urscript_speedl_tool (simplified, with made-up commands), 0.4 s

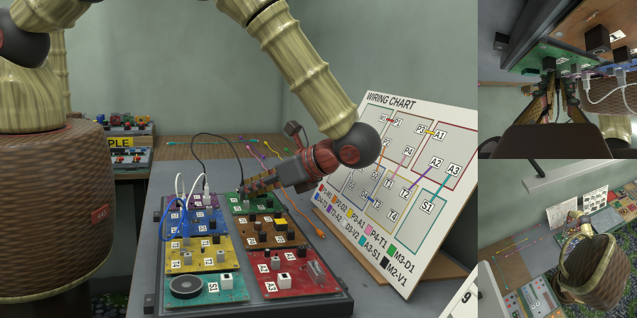R 26 290 826, -66 49 56, -65 -1 -76, 10. Base. Camera 1160, 0 26 97, 100 -1 0

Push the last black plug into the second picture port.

speedl(in_tool([-0.004, 0.000, -0.003, 0.00, -0.01, 0.00]), a=5)
rq_move(214)
set_base([0.000, 0.000, 0.000])
